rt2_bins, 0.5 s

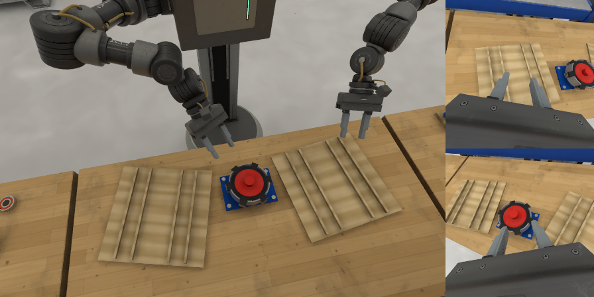R 589 -103 195, 62 35 -71, 49 -87 0, 49. L 617 292 190, 68 -20 -71, -28 -96 0, 43. Base. Camera 939 -155 833, -48 7 -87, 19 98 -2

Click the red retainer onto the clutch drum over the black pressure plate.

1 128 128 128 128 128 128 142 128 128 128 128 128 128 155 128 128 128
